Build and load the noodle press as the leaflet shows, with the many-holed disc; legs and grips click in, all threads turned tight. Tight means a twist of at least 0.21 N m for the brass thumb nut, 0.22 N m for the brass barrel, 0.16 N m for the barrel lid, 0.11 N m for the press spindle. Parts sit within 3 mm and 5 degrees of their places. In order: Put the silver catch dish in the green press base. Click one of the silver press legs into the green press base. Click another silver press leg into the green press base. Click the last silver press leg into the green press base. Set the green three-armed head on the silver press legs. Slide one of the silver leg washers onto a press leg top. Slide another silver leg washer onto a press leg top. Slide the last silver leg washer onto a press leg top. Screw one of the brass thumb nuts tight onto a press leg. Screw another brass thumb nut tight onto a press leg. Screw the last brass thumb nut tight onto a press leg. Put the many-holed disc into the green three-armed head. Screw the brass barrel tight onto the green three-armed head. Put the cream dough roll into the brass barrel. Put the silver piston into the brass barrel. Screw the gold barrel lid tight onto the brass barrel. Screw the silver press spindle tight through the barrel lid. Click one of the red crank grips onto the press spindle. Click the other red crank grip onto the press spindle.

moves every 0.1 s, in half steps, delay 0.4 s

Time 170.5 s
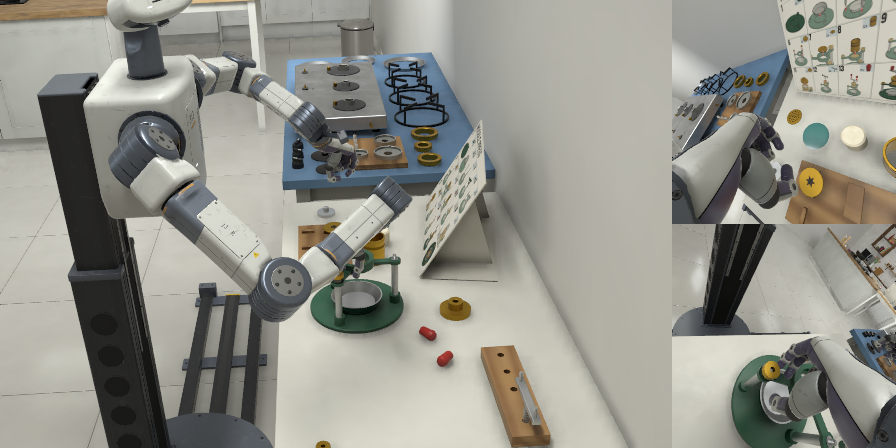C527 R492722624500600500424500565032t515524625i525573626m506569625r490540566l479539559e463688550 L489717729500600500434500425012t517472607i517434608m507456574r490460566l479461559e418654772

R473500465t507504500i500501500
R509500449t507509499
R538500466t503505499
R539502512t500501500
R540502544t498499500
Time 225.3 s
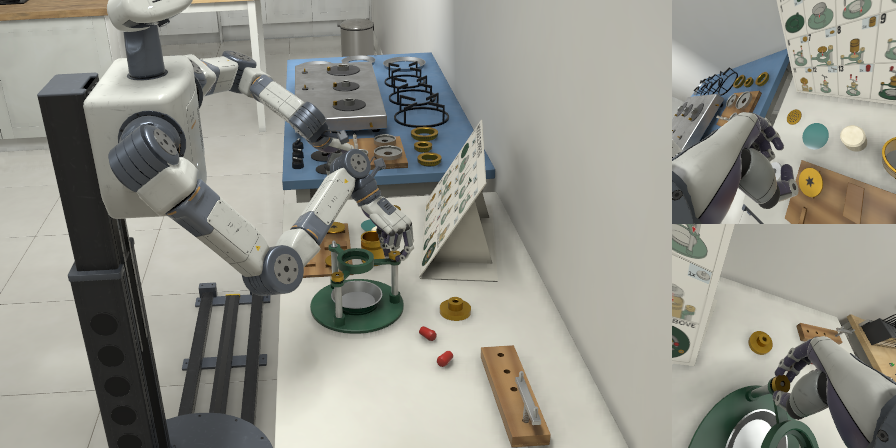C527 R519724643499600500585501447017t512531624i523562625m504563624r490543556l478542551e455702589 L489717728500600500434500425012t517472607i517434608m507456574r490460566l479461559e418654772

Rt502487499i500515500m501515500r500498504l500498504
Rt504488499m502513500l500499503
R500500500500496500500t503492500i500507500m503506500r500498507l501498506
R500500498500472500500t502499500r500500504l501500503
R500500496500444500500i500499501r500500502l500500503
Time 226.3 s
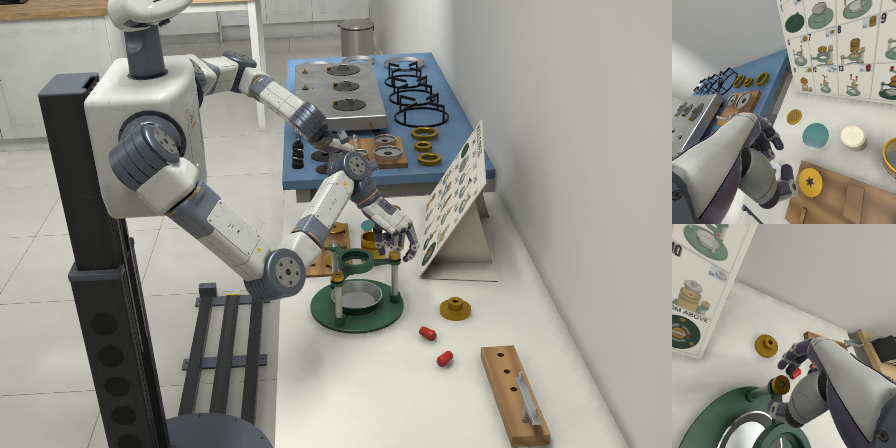C527 R519724643500600500592500460045t514516624i523576625m506576625r490541562l478540557e456701582 L489717728500600500434500425012t517472607i517434608m507456574r490460566l479461559e418654772

R500498498502428500500
R500498498502426500500r500499501l500499501
R500500500502426500500
R502500500502426500500
R502500500502428500500
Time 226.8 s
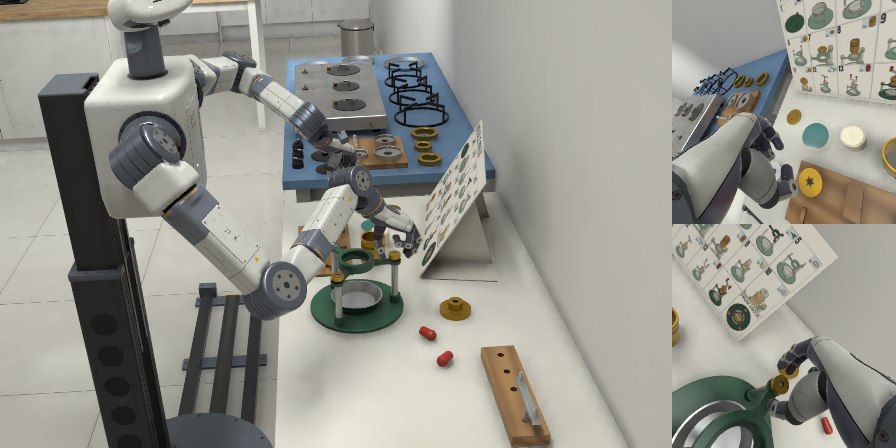C527 R519724643499600500594501533043t515518625i523576626m506576625r490541565l479540559e458698564 L489717728500600500434500425012t517472607i517434608m507456574r490460566l479461559e418654772

R502500500502428500500
R498498502502430502500t500506500i500494500m500496501
R483496504502454500500
R465496506502482500500i500494500m500496501
R461500490t500503499i500497499m500498499
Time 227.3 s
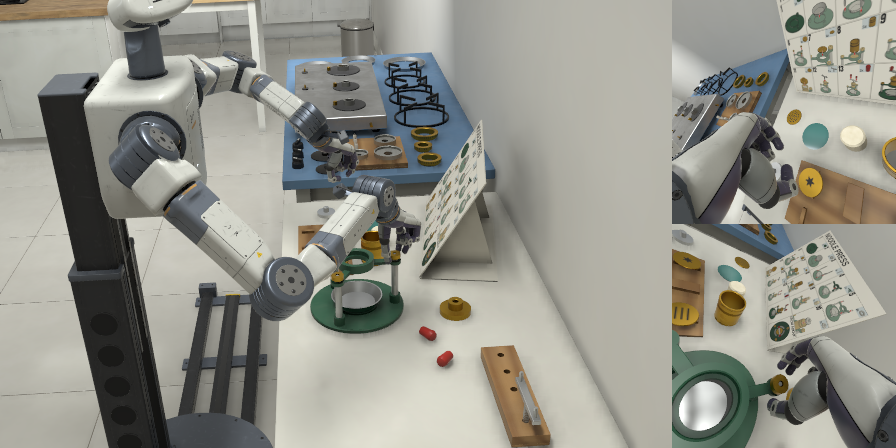C527 R519724642500600499552501586043t515518625i523576626m506576625r490540566l478539560e463690554 L489717728500600500434500425012t517472607i517434608m507456574r490460566l479461559e418654772

R477500473t500501500i500499500m500497500
R512500479
R547502495
R568502489
R567502479498502500500m499493498
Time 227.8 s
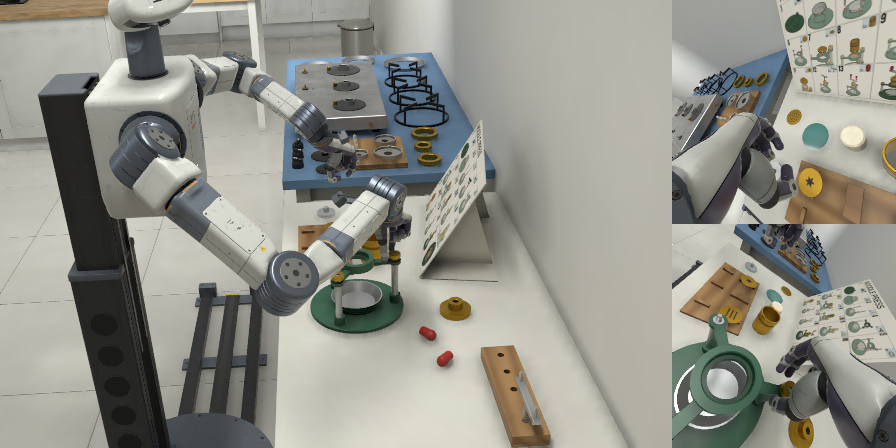C527 R514723643500600500520500598032t515524625i523570626m506572626r490540566l478539560e465687552 L489717728500600500434500425012t517472607i517434608m507456574r490460566l479461559e418654772

R543500509m500495498
R515500550i499493499m500499500
R483500548i500498499m500501500
R462500516
R453500507i500501500
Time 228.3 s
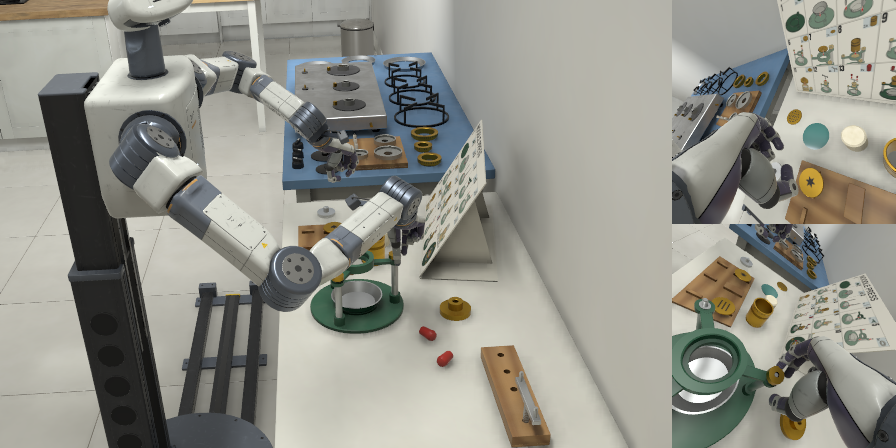C527 R521723640499600500520500598034t515524625i525575626m506571626r490540566l478539560e467685554 L489717729500600500434500425012t517472607i517434608m507456574r490460566l479461559e418654772

R454500519t506503499
R469500507t509507499
R490500483t508511499
R513502473t503505499
R524502480t499500500
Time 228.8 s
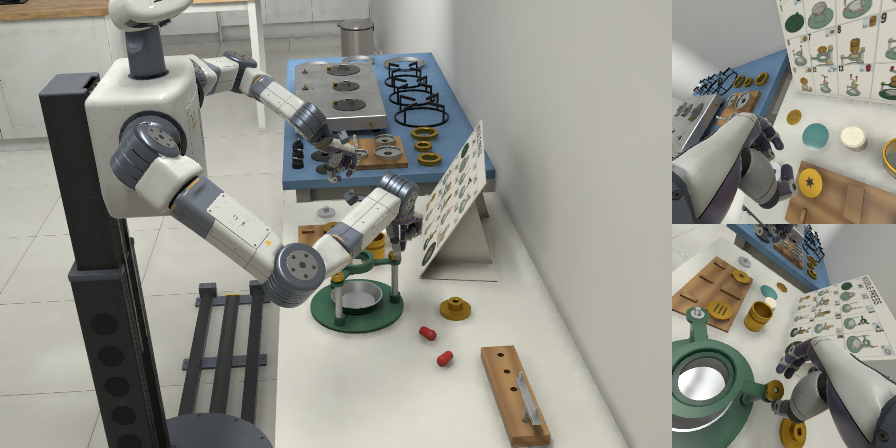C527 R519724645500600499520501598035t508519625i524569625m506569625r490540566l478539560e468686557 L489717728499600500434500425012t517472607i517434608m507456574r490460566l479461559e419654772

R519500492
hold
hold
Rt499499500
hold
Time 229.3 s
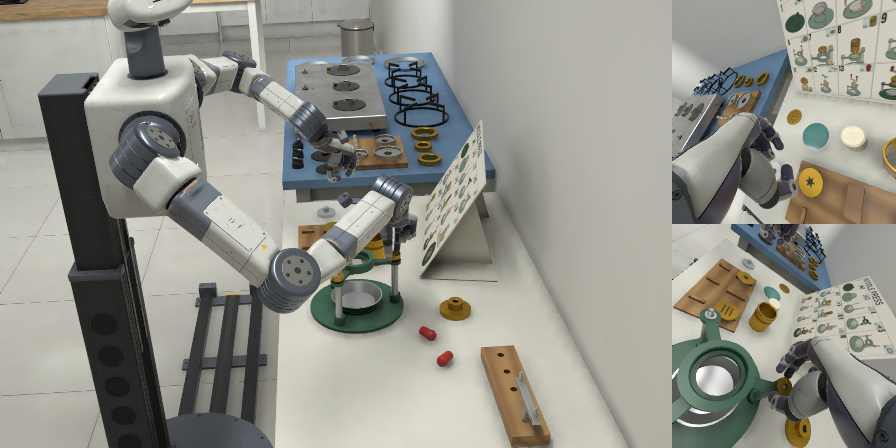C527 R518724643500600500520500598028t517526624i523569625m506569625r490540566l478539560e466686555 L489717728500600500434500425012t517472607i517434608m507456574r490460566l479461559e418654772

R500500500500502500500
R500500502500506500500t500504500i500495500m500496500
Rm500495500
Ri500495500
Rt500498500i500495500m500495500
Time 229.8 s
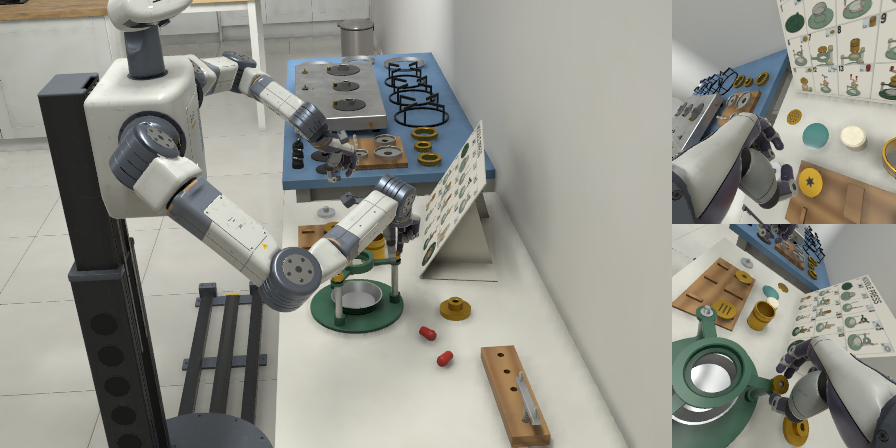C527 R518724643499600500520500598030t515524624i523569625m506569625r490540566l478539560e467686555 L489717728500600500434500425012t517472607i517434608m507456574r490460566l479461559e418654772

Rt500498500i500495500m501500500
Rt500505499i500497499m500498499
Rt502522494i498490496m500491496r500500498l501501498
Rt503532489i498486494m499486494r500500497
R500500498500502500500t503529489l501501497
